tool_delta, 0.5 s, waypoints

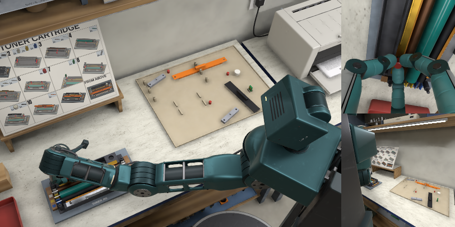R -318 1181 599, 0 100 0, 20 0 -98, 7, tips 0 -12 152, 10 6 152, -11 6 152. Base. Camera 1252, 2 80 60, 100 -3 0

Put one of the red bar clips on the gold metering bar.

R500500506500500501493t500507497i491496495m509494495 B500500500
